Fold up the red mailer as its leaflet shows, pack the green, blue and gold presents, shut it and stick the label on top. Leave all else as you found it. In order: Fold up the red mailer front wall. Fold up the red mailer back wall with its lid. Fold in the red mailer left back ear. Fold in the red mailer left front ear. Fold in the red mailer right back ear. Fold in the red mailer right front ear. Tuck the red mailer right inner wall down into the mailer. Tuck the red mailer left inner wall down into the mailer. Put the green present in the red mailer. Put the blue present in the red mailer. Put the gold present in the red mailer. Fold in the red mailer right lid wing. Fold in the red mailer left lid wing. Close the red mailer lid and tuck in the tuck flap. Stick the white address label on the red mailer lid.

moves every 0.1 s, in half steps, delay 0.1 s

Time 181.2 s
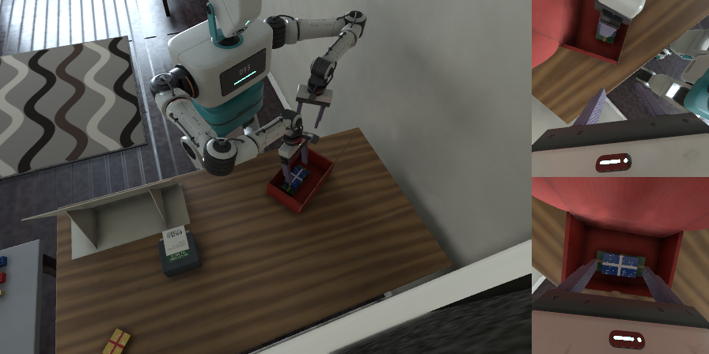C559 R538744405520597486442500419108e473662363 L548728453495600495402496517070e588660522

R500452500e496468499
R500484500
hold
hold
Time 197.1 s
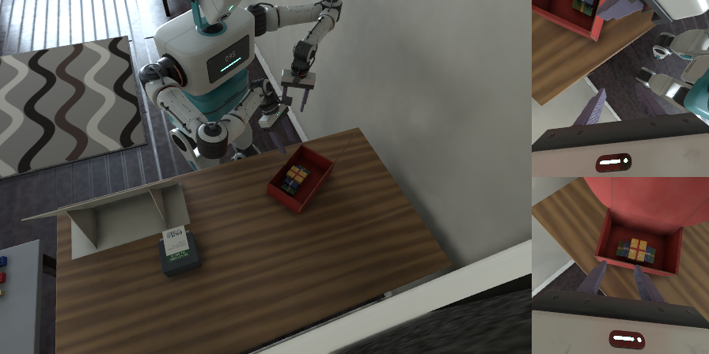C559 R527733430543587475450500413064e465664380 L532728478496600495400496507070e565660551

B480499512
L502502494
hold
hold
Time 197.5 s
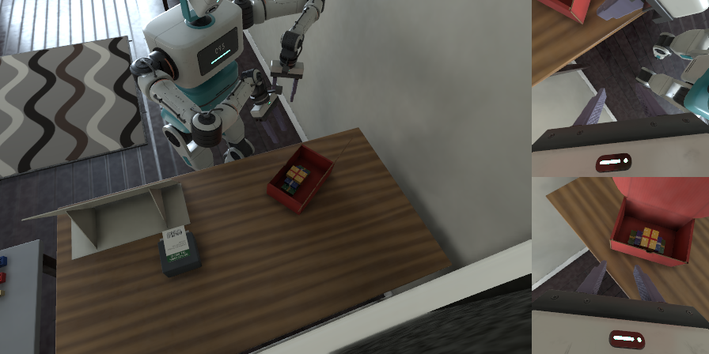C559 R521732440544587477454500411064e462664388 L524728489496600494400496503070e554660562

hold
hold
R498500499
L500500500
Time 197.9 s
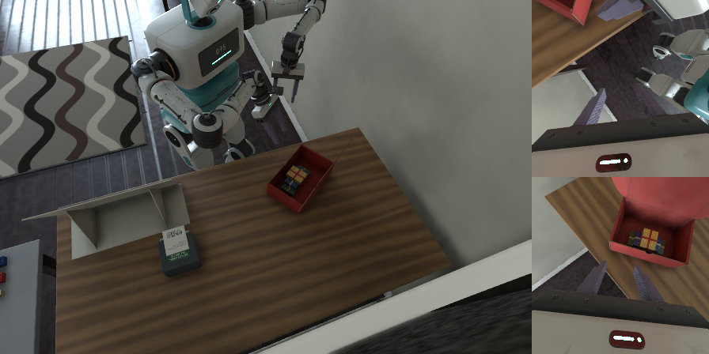C559 R522732440544587477454500411064e462664387 L525728488496600495400496503070e555660561

hold
hold
hold
Re502492501
Re505468507
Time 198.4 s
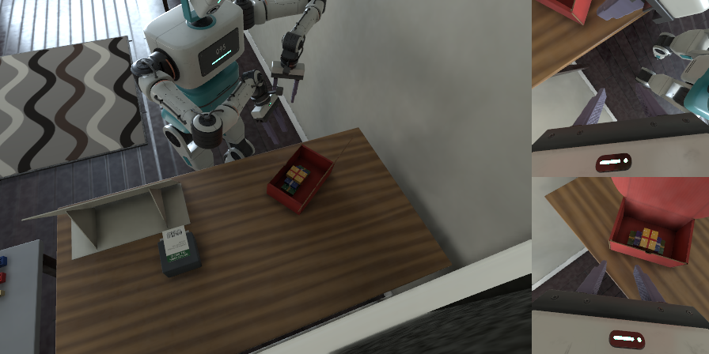C559 R522733440544587477454500411064e462664387 L524728488496600495400496503070e555660562

Re505450507
Re504446508
Re502458507
hold
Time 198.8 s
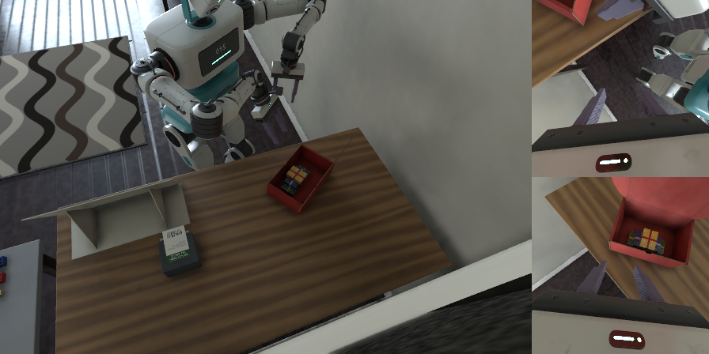C559 R522732440544587477454500411064e463655389 L524728488496600495400496503070e555660562

hold
hold
R475486467499486502506 L479474472495504496460
R450470434495472503500 L459448446491508492460
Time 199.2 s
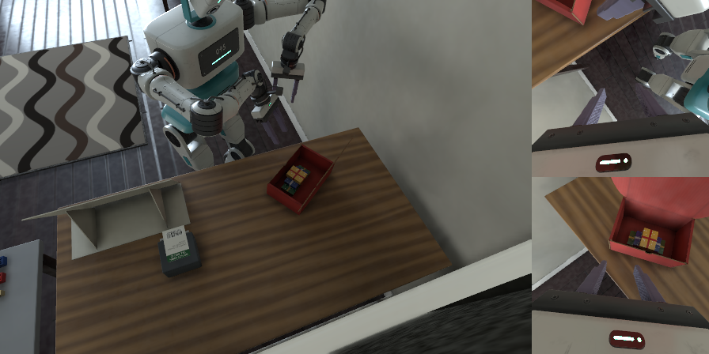C559 R521732439544587478456500410064e463653389 L524727487496600494400496503070e555660562

R439464420495466503500e380468426 L449436433489510491460
R441466424495466503500e370468438 L450438434491510492500
R442466425495468503500 L451438437489510494460
R442466422493468505500 L451438437489510494460
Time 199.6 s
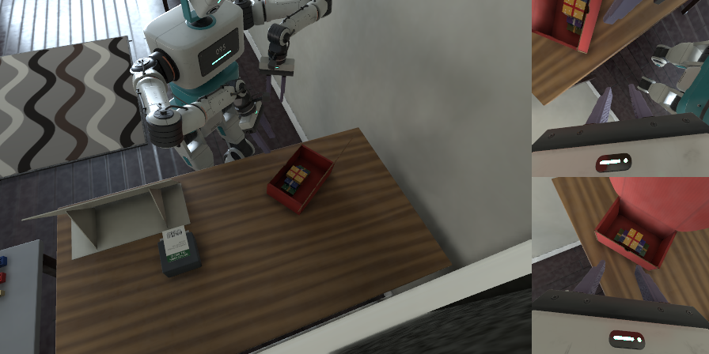C559 R509724422548587486479495402070e439647374 L514714473502599487401504511030e557652544

R440466421493466505500 L450438434489510491500
R442466422493466505500 L450440434489510491500e475444423
R443464421493468505500 L451440437488510493500
R447466419493468505500 L453438437488512493500
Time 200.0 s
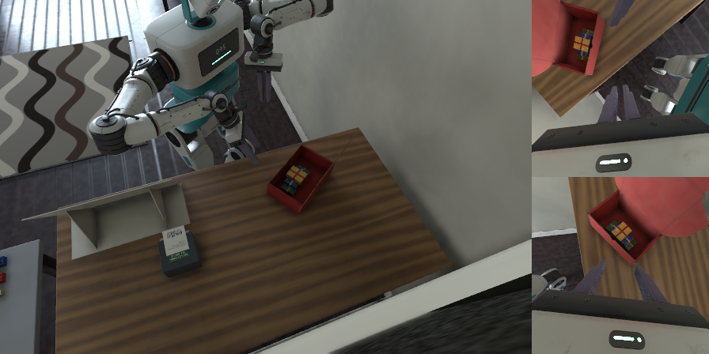C559 R497717404548588494505491401070e406647367 L503700458508597479402512518002e553641526

R467468414493466505500 L464440430489512494500
R493470410495466503500 L478446423489510494500
R530480416495466503500e514490499 L507458418488510493500
R559490424492466504500 L537470416488510490500
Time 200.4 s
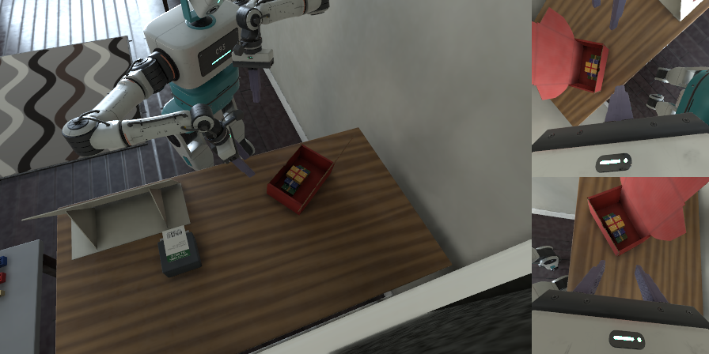C559 R492710385546589503529488405070e387652369 L497687442511595471405519525000e546633512

R577492431492466504500 L560484423489510491500
R580494436492466504500 L569492427488510493500
R582496437492466504500 L573496428488510493500e511516506
R583496439493468502500 L574498431488510493500
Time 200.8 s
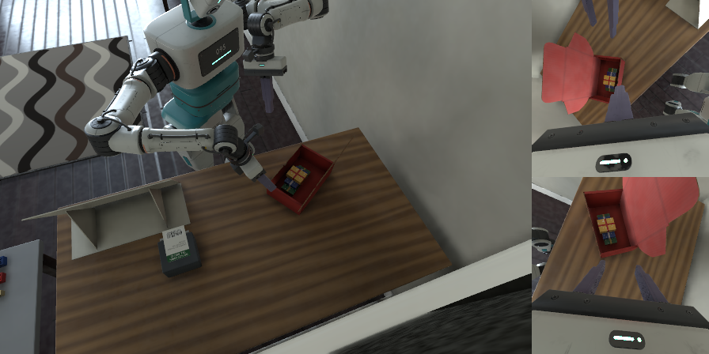C559 R509708371541590511553485417070e403648367 L510684426514592462408527530000e546635509

R582498437493468502500 L574496431486510491500
R577498439493470502500e614504518 L571498434488510490500
R565498452493474502500e601500525 L560498445491508492500
R550498463493480502500 L544498458492506494500
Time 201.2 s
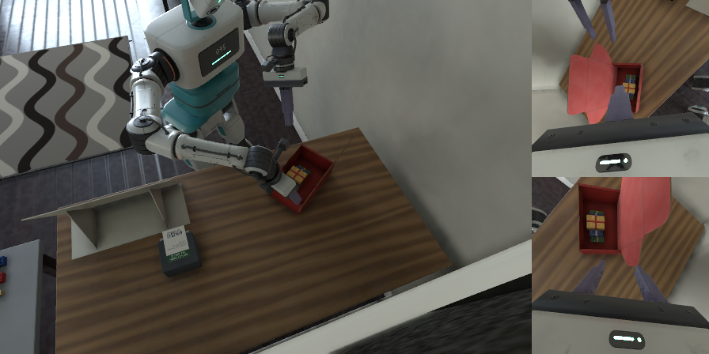C559 R526707358536592517572484432070e427649369 L526683411517587454413535534000e547639509

R545500467494484501500 L536496465494504495500
R540500470494486501500 L540498463494504495500
R524500480497490500500 L554498449491506495500
L562498442489508494500e497514487
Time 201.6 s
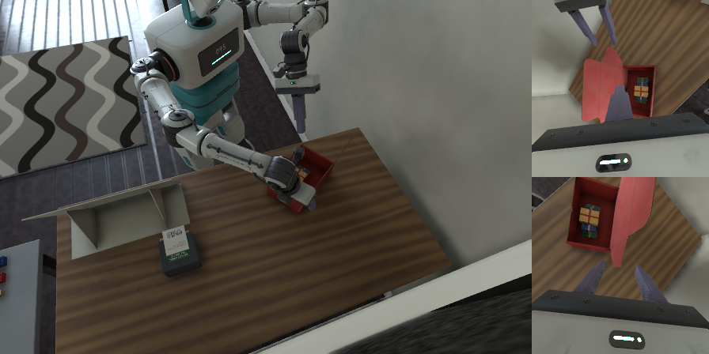C559 R535707352533592519580483443070e447651377 L536683403518585450416539536000e547641507

L540496460492506494500
L511498486
hold
hold
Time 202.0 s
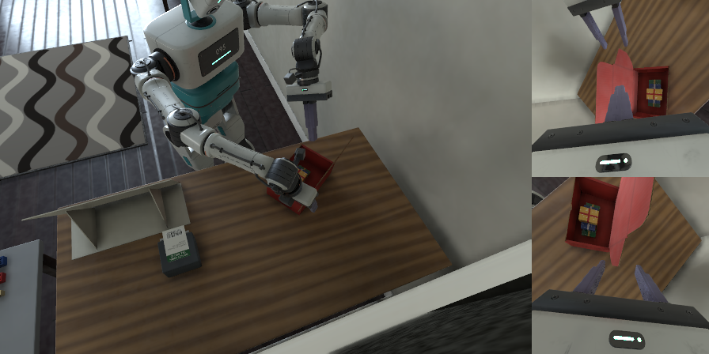C559 R535707352533592519580483443070e450651379 L543682396519582446418544538000e546643504

R501524508500502500500
R502548517500504500500
R504558521500506500500
R505554519501504498460
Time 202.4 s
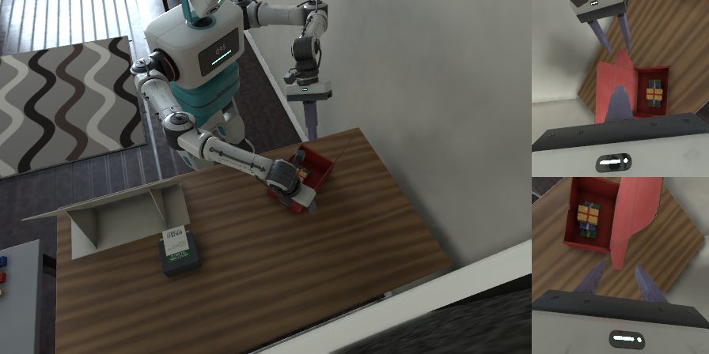C559 R536714354534592518579483441070e447653377 L543682396519582446418544537000e546643505

R499534517501502498460
R490512512500502500460 L501500496
R484500510e475488490 L511496473
R483500512500500500460 L520494450
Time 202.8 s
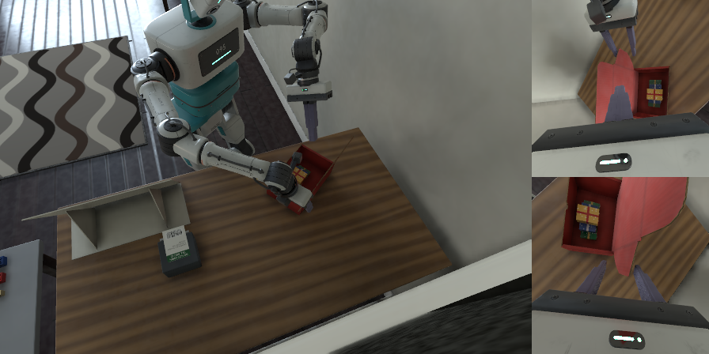C559 R535720358534592517578482440054e443656374 L543682395519582446418544537000e546643504

R486502511500498500460 L523498439
R486502511502498501473 L522506441
R491500508 L520526457
L512546476
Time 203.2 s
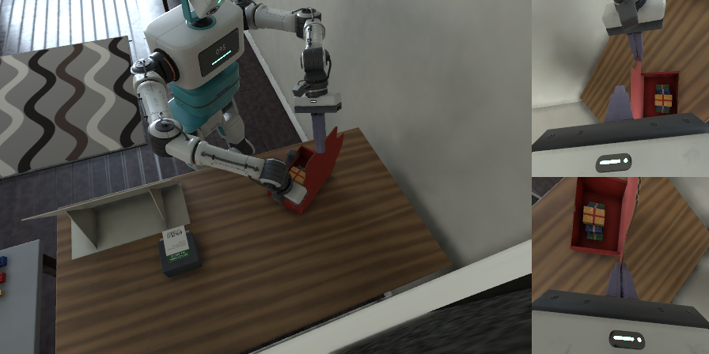C559 R532720360534592518578483440002e438655372 L549683383518582446418543538000e540644494

L492546501
L474532520e521504525
L466518529
L463514529
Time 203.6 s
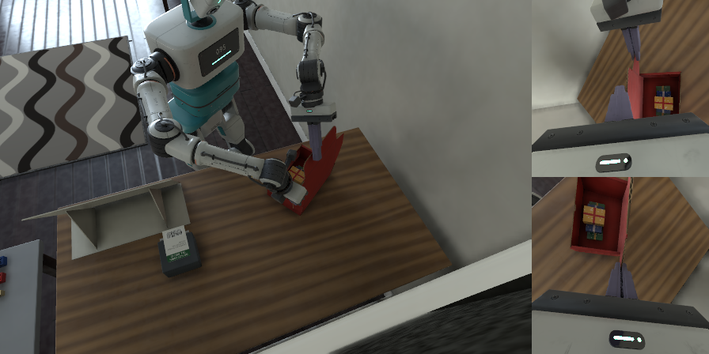C559 R531720360534592518579483440002e438655372 L546691384519582445418544537000e541648494

R498498499500502500500 L463518527
L466524526
R499498494 L468532523
L472540521
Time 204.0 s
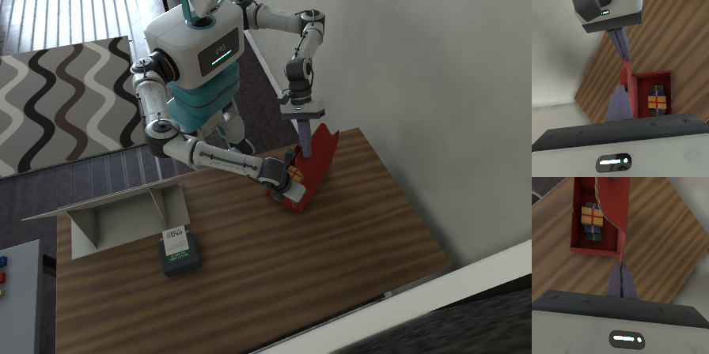C559 R531720361535592518579481442002e436655371 L539695389520581445418545536000e544648498

L479544516
L484548513
L491552508
L497546503
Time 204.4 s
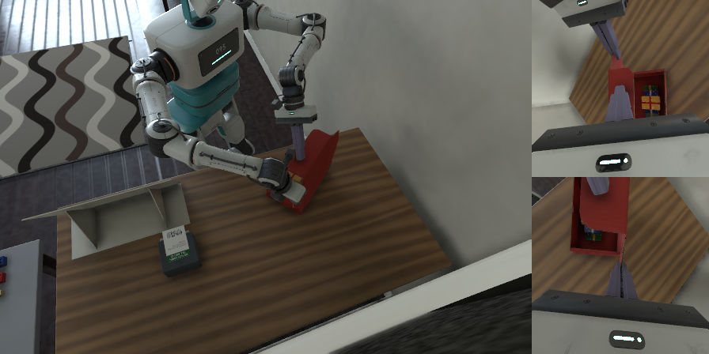C559 R531720361535592518579482441002e436655371 L536703392520581445418545536000e546652500

L501514506
L504478511
L513462516e504474514
L525462517502500501500
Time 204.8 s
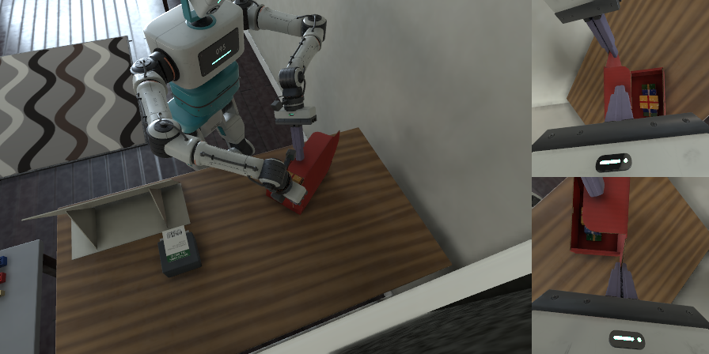C559 R531720360534592518578483440002e437655372 L536703393519582445418544537000e547653501

L532466518
L535470518
L537476517
L541480523
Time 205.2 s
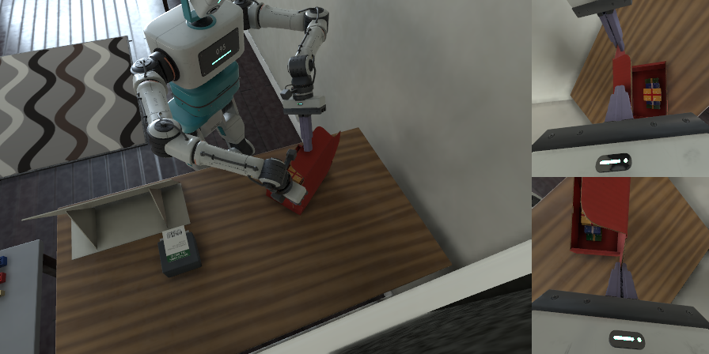C559 R531720360534592518578483440002e437655372 L543697397518582446418543537000e549650506

L546484542505502504500
L552490566508504509500
L555494578510504510500e524500566
L555498578510504510540
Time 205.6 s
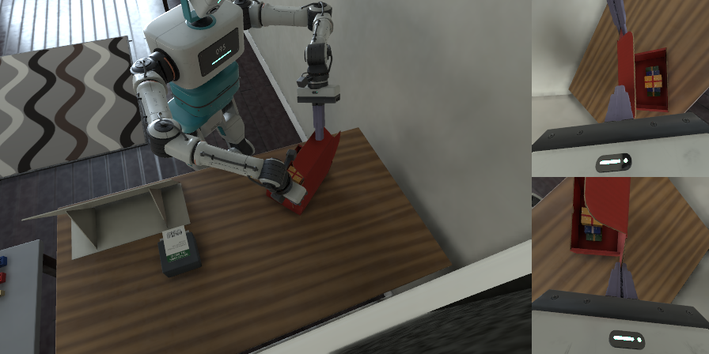C559 R531720360534592518578483440002e437655372 L553694409514585449417538540000e552650515

L558506575511504512540
L563516569510504513540
L566530558511502512540
L565544550511502512540
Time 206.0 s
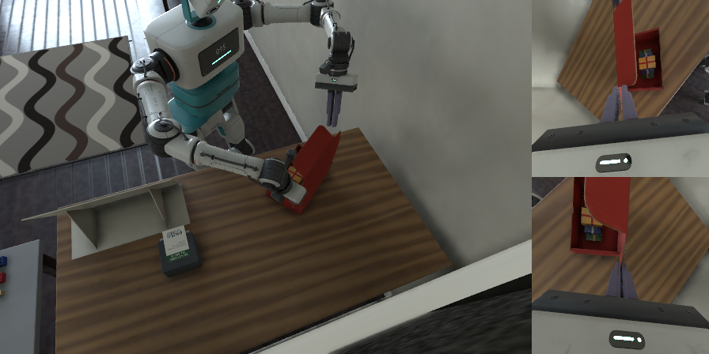C559 R531720360534592518578483440002e437655372 L566696425504589454415527545018e556652528

L563554533510504510540
L558558521508504509500e500518490
L534540509506502505500
L512512502
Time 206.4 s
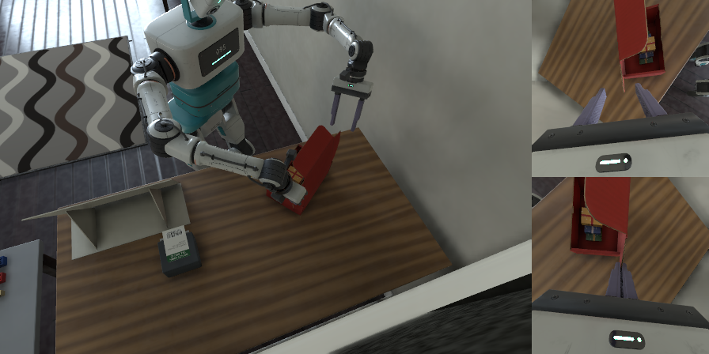C559 R531720360534592518578483440002e437655372 L579707432496592461415517549069e557657529

hold
hold
hold
hold
R501500498
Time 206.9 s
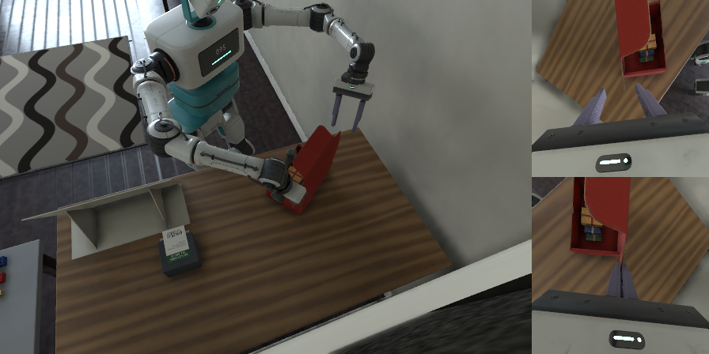C559 R531720360534592518578483440002e437655372 L579708432496592461415517549069e557658528

hold
R501498498
hold
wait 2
R500500497 L488524496500496500500
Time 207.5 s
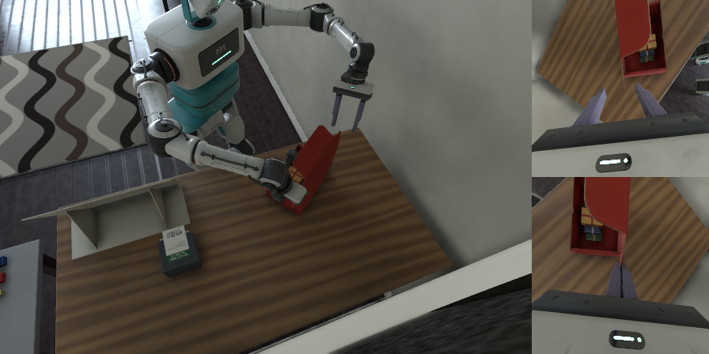C559 R531720360534592518578483440002e438655372 L579708432496592461415517549069e557658528

L478548492500494500460
L484558487500494500460
L494552482500494500460
L497534487
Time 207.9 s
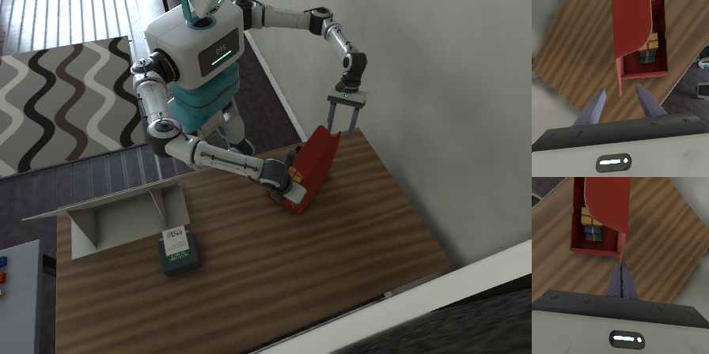C559 R531720360534592518578483440002e438655372 L576717430498592461413517546069e557661529

L499510494500498500460
L500500500500500500460
L500498500500500500472
hold
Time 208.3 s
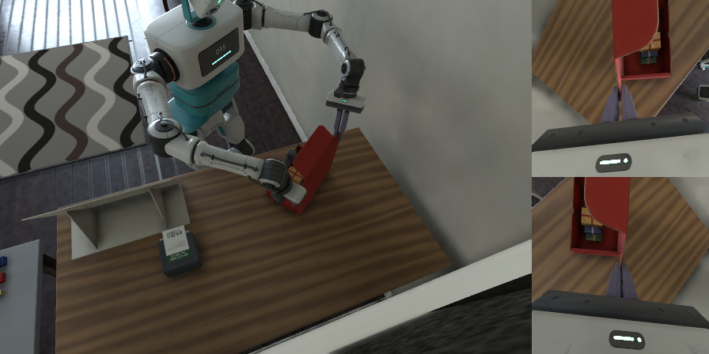C559 R531720360534592518578483440002e438655372 L576720429498592461412517545002e557663527

R500500500498504499500 L500500500499498502500
R495500506503520497500 L496500502496482502500
R488502511504538495500 L490502502495466503500
R486502517505546494500 L486502501493460505500
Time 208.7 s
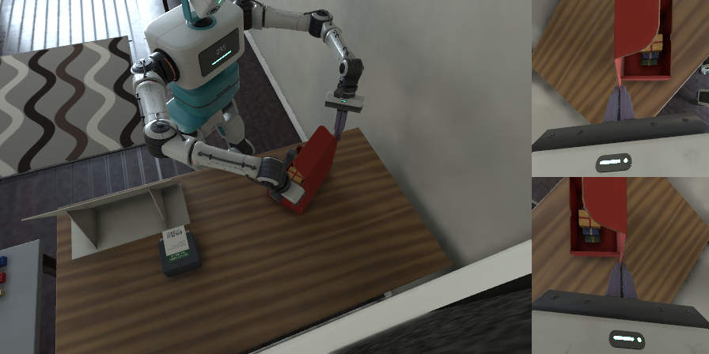C559 R531720360537592516571483432002e435654371 L575720429501591460408517536002e557664528

R488504518507546495500e456482490 L486502501493458505500
R491504518507546495500e465478495 L486504499493458505500
R492504519507546495500 L485504496495458506500
R494502521508546496500 L484502495494458508500e500492497
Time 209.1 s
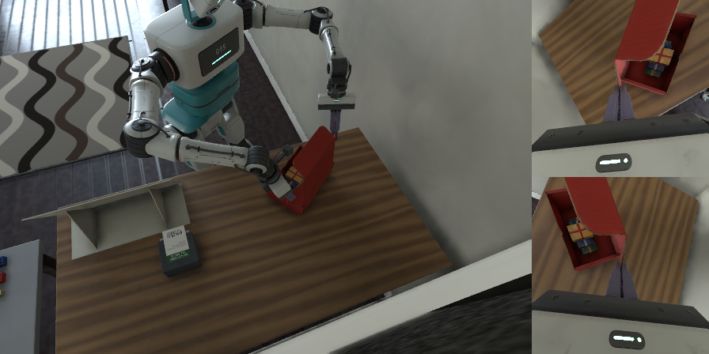C559 R528721364544589505542484411002e425651368 L572721429512589457401516505002e557663533

R496502520508546496500 L484502495495458506500
R498502522507546495500 L482502493493458505500
R500502523507546495500 L479504494493458505500
R502502523508546496500e512476507 L479502494494456508500
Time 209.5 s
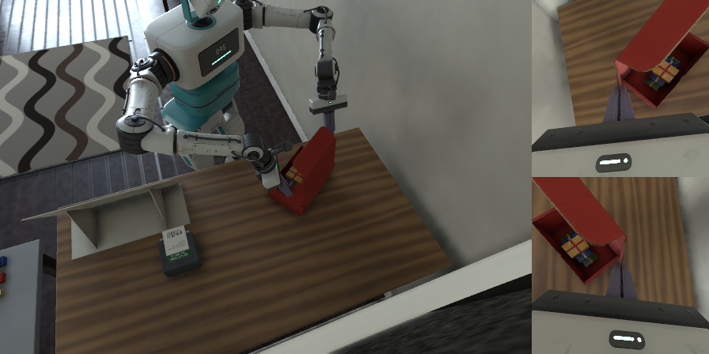C559 R527721368548588493508488401002e421647368 L569721428523588458405512472002e557662532

R504502521508546496500 L479502491494456508500
R506502521507546495500 L480502489495456506500
R506502521507546495500 L480504489493458505500
R505504522505546491500 L479506488490458502500
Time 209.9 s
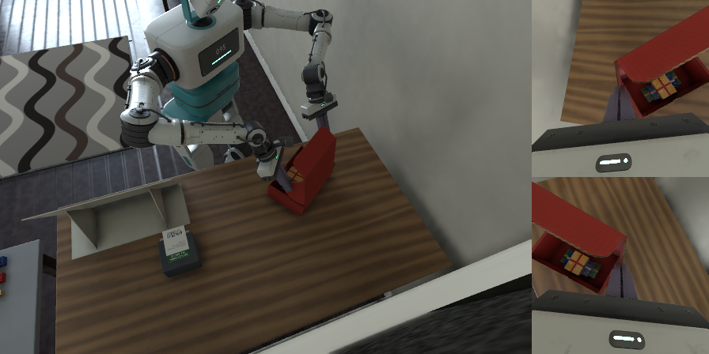C559 R527722373546587481472494404002e425643370 L565722426534587463420506441002e557662525

R504508524502544488500 L478508490487458500500
R504508524501542486500 L476510491484460497500e491506464
R501512521498538483500 L478514492484464495500
R492522517489524476500 L477522502478480482500
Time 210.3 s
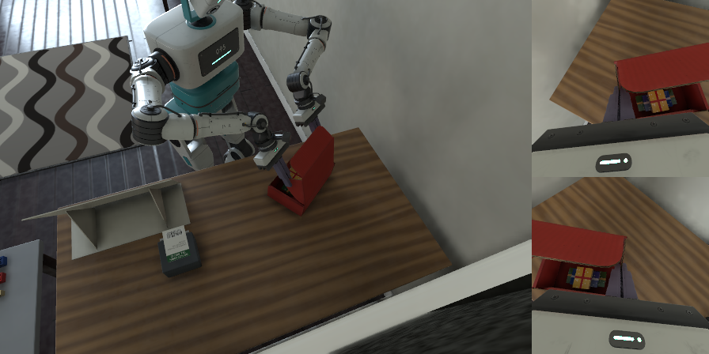C559 R528723378547582467441500419002e431642372 L561723424547582467442500418002e555663517

R483532515477508468500e502536491 L477532512473494470500
R480536515472500465500e505554491 L477538515472500465500
R483538512472500465500 L480540515471500463500
R488540511471500463500 L484542513471500463500
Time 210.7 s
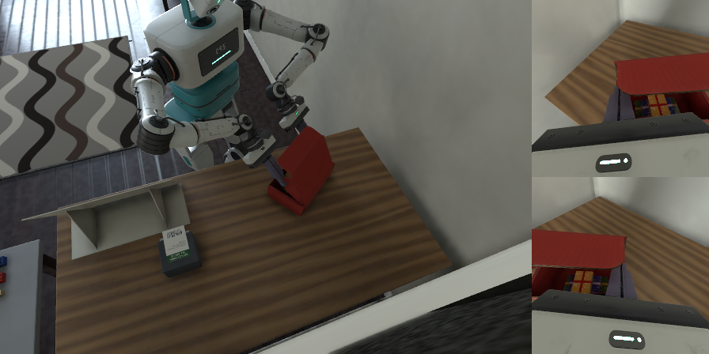C559 R524730382563561452437504422002e432650370 L556730426566561456447497415002e554670516

R492536509474502466500 L487540510474500466500
R495520506484502479500e496582502 L491524505484502479500e487536487
L494508501e495508493
Le500496497
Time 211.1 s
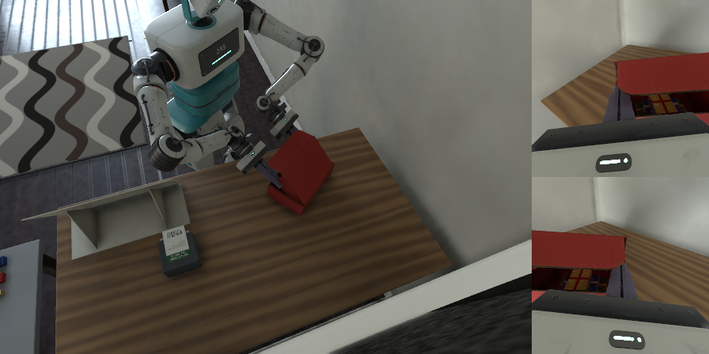C559 R522737384573539444438506422002e434670370 L554736428576539448446495416002e551682513

hold
R504498498 L498502499500502500516
hold
hold
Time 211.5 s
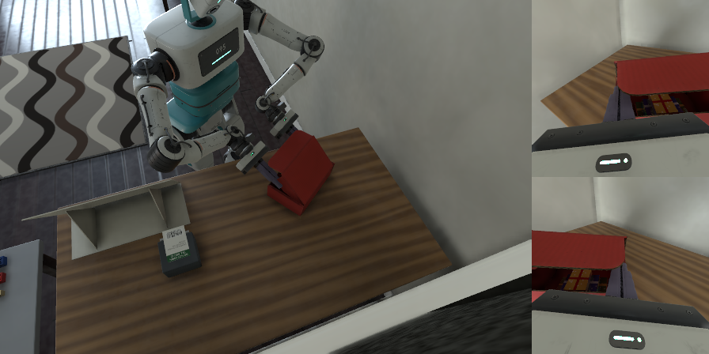C559 R522736384573539444438506422002e433671370 L554736428576539449446495416003e551681512

hold
L499498502
L481494513
L464490525
